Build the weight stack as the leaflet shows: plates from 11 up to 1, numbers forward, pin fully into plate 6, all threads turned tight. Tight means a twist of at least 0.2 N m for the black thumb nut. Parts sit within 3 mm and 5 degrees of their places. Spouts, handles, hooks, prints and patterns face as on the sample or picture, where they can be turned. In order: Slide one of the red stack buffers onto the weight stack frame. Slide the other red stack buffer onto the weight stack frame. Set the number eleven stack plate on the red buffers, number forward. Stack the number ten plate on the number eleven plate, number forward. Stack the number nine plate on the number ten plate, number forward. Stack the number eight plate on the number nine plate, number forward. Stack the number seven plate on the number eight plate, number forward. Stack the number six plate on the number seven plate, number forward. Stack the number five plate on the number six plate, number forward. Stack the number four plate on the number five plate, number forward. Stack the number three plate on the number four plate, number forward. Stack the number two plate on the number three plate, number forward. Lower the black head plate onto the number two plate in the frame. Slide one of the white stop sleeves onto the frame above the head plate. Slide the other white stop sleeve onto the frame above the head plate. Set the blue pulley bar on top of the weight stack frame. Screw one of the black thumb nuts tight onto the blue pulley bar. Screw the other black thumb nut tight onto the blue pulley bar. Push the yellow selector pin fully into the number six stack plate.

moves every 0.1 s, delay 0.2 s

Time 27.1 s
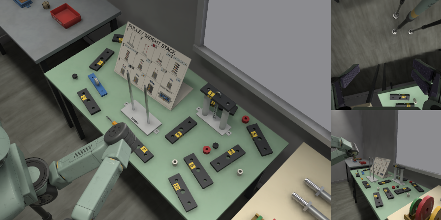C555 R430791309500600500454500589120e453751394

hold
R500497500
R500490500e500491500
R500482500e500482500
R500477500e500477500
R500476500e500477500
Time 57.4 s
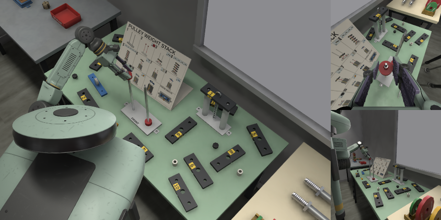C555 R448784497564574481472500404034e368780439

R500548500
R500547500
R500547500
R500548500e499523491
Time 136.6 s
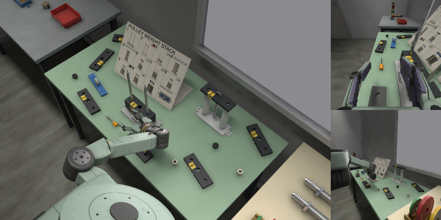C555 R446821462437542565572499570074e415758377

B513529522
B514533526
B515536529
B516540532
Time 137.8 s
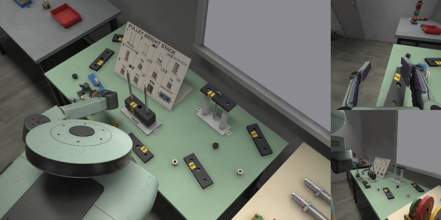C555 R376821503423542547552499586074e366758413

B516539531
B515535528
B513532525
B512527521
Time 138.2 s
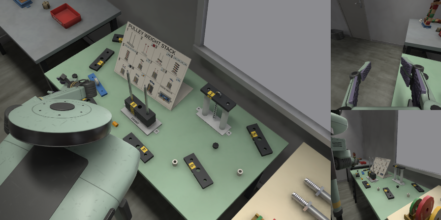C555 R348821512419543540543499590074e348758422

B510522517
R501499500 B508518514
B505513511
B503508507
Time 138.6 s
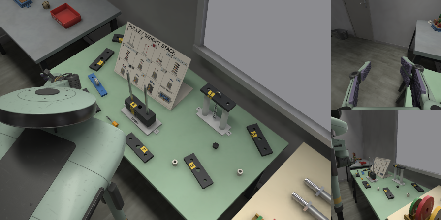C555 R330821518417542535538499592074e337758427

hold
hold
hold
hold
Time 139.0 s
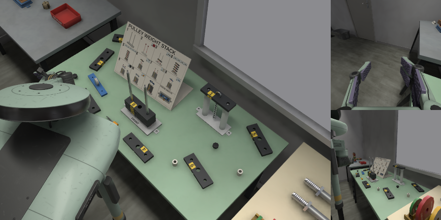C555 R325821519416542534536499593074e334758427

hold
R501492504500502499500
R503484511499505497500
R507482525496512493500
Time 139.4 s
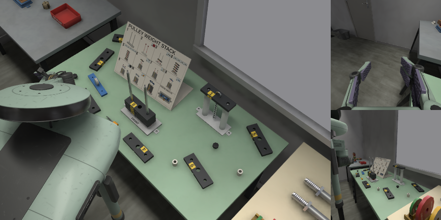C555 R325821519416543534537499593074e334757427

R511485539494519489500
R515491548492524488500
R519496551491528488500e502495502
R525501551491530490500e503498508
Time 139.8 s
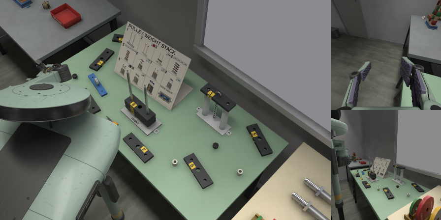C555 R329814531429554546554499584074e335753425

R528504547493531492500e503502511
R532508543495531495500
R536510540496533497500
R540514535498533499500
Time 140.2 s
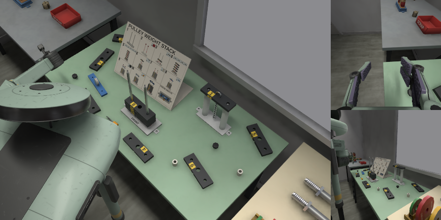C555 R339815551461568562584499554074e336754430

R542515533500532499500
R546517531502532500500
R549518529505532500500
R553519526509531499500
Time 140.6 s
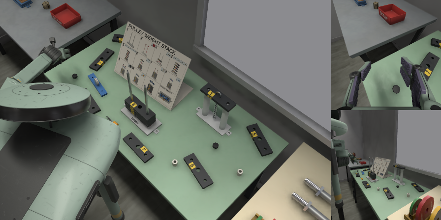C555 R356820566493570571599499512074e338760438

R556519523512529497500
R557519519515525496500
R555520515516521494500
R545522511514516494500
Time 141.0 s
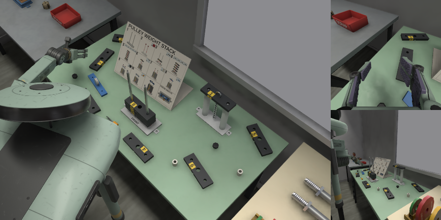C555 R378827577525560576595499469074e339778445

R534523507510511495500
R519520504506506497500
R509515501503503498500
R503508500
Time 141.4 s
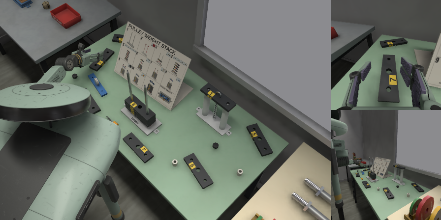C555 R395836581545544578587499450074e344800447

hold
hold
hold
R501509503
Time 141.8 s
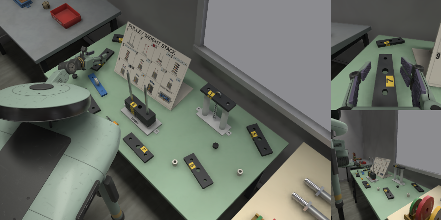C555 R396839581547542578586499449074e345803447

R503518506
R504523507
R503520506
R502513503
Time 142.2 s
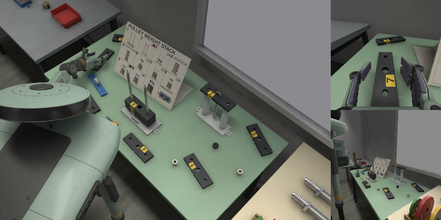C555 R397845583547543577586499449074e348807448

R501507501
hold
hold
R500500500500500500460
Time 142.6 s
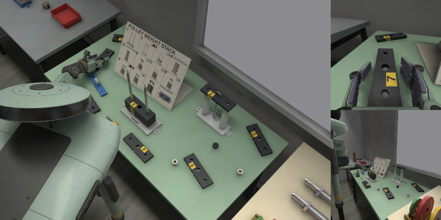C555 R397848584547542578586499449074e349809449

R500500500500500500460
R500500500500500500460
R500500500500500500460
R500500500500500500460
R500500500500500500460
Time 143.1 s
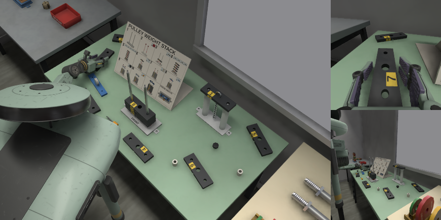C555 R397848584547542578586499449059e349809449

R500500500500500500490
R500500500500500500490
R500500500500500500490
hold
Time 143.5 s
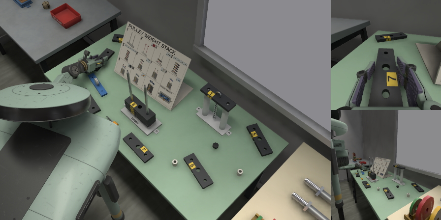C555 R397848584547542578586499449054e349809449

hold
hold
R500489500
R500477499500501500500
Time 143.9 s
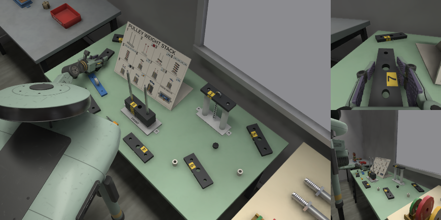C555 R397848584547542578586499449054e349809449

R501460494501504500500
R501449484501507499500
R503444472501513499500
R505443462501518499500
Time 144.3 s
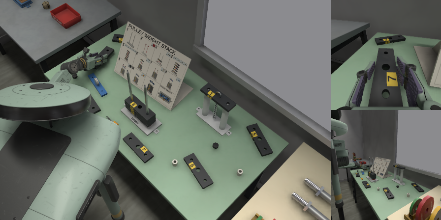C555 R398839582549544575584499446054e346803447

R508444456502522499500
R510445453502524499500
R514447454501524499500
R518447455501525499500
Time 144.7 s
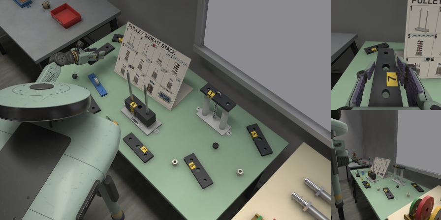C555 R400817566567543560567498426054e341799441

R523447455501525499500
R527449457501525499500
R532448459501526498500
R535450462501526498500
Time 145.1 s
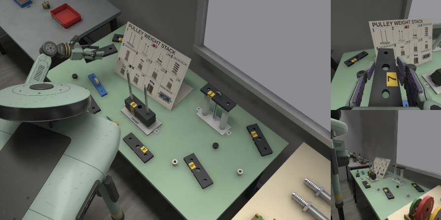C555 R409795545585544529533498406054e340792442

R538452462501526499500
R539455461500525499500
R540458457500526498500e516479526
R541462454500528498500e518481525
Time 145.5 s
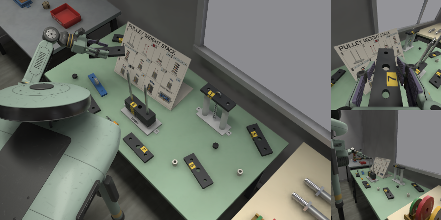C555 R422778532590544500501499400054e344784452

R541469452500528499500
R541474448500528499500
R539482447500527498500
R535488449499526498500
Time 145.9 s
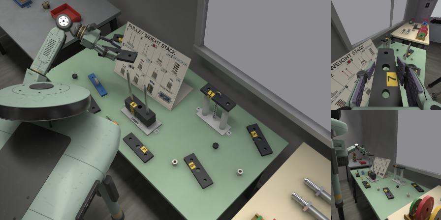C555 R439765513583544466463498407054e352777463

R530497455499523499500e520501519
R524504464499518499500
R515508478499511499500
R507508489500506499500
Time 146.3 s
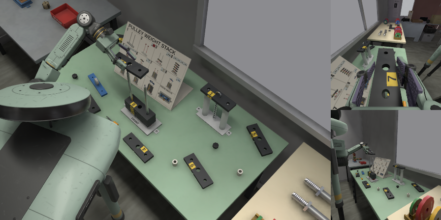C555 R453763493567543439433498425054e360778470

R502505497500502499500
R500501499
hold
hold
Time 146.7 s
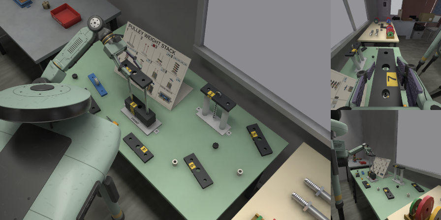C555 R457766488562543434428499431054e362780471

R500498500499500499500
hold
R500501499
R501506498
R502510497
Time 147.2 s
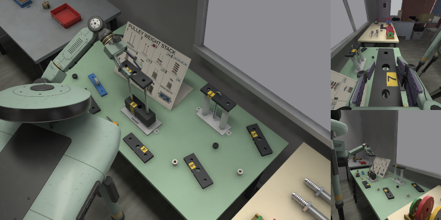C555 R457766488562542434428499431054e362781471

R501512498
R500513499
R499512500e497504497
R499516501e497507496
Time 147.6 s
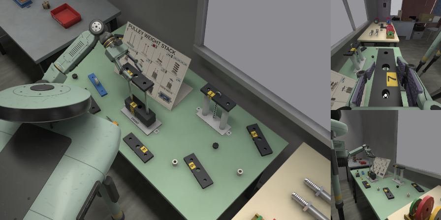C555 R457772487562542434428499431054e361785470

R499522501
R499531500
R500540500500500500500
R500543500
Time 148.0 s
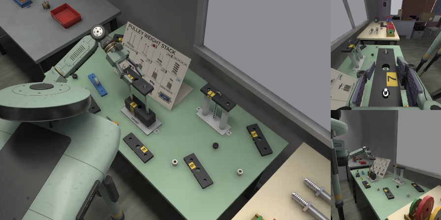C555 R457780488562542434428499431054e360790468

R499545500e498525491
R499544500e498522491
R499544500e499522491
R499543500e501522492
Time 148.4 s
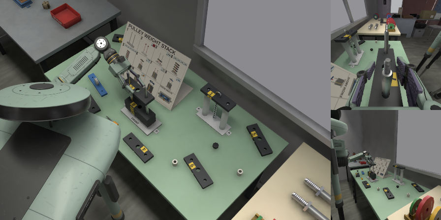C555 R457800488562543434428499431054e360801465

R499539500e502520492
R499531500e502515494
R500521500
R500515500
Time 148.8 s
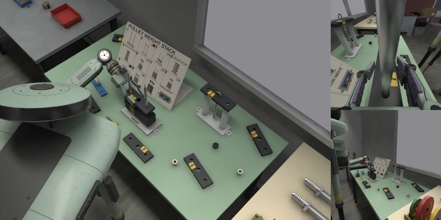C555 R457818488562543434428499431054e360809462

R499509500
R499504500
R499500500
hold
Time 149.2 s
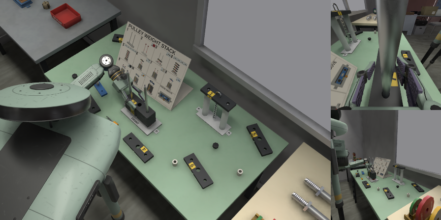C555 R457824488562543434428499431054e361812461

hold
R500501499500500500513
hold
hold
hold
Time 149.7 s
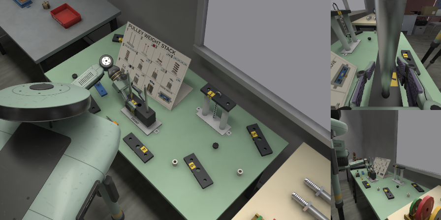C555 R457825487562543434428499431060e361812461

hold
hold
R497497504
R491490510
R485484516500500500507
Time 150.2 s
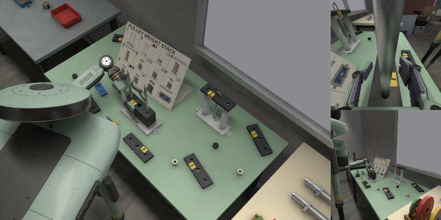C555 R457824488562543434428499431067e361812461

R481480519
R474478521
R466480519500499500500
R461486511500498499500
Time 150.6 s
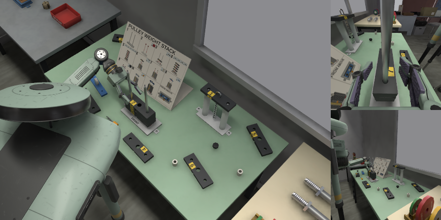C555 R449816496562543434428499431068e360806463

R460495499499498500500e480493482
R467507483500498501500e472491472
R475517465502497502500e468498461
R484524451503498503500e470510452
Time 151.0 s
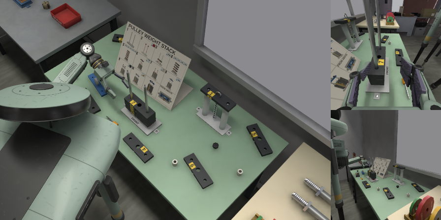C555 R433814496564543436430499429074e352802456

R492528444504498504500e475517448
R495527443503499504500e480517448
R493524442502499503500
R489516449500499500500
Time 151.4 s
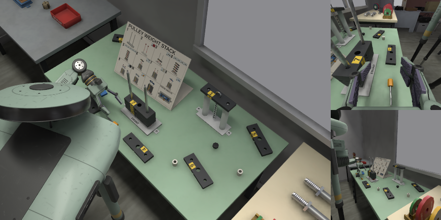C555 R428825474564549441433499426074e341808435

R483506459497499497500
R482500471496500496500
R484497482496500496500
R490497490
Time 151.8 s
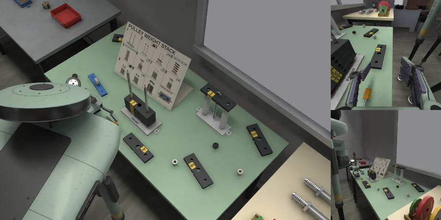C555 R422829456567546441434499425074e337813415

R495498496498501499500
hold
R501500501
hold
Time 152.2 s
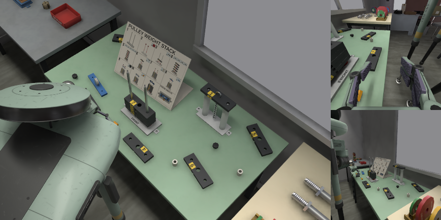C555 R420828454568542440434499425074e336814411

B499498499
B497495495
B494489489
B491483483
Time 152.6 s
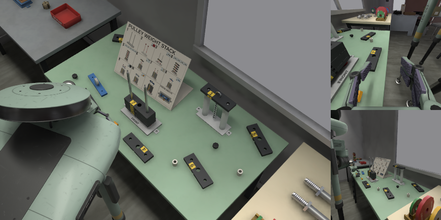C555 R421828453567542439433498425074e337814411

B488477478
B486472474
B483468469
B481465466
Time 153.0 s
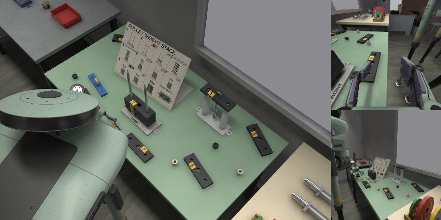C555 R434828444563542435429498430074e348814407

B479462463
B478459460
B477458458
B477458459
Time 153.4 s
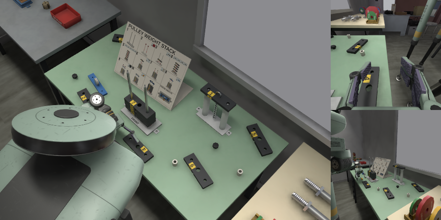C555 R455828425556542429422498438074e366814398

B477457458
B478459459
B478460461
B479462463
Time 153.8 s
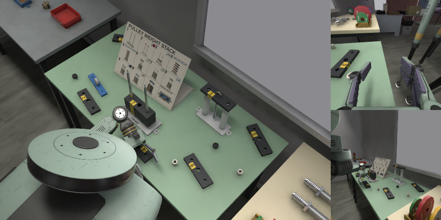C555 R477828402547542423415498448074e385814386

B482467468
B485471471
B487476476
B490480480
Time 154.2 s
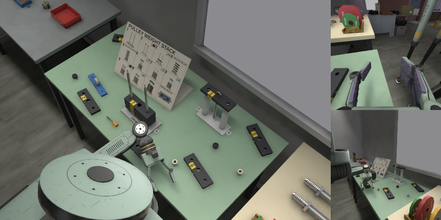C555 R492828381539542418410498456074e399814374

B493486487
B496492493
hold
hold
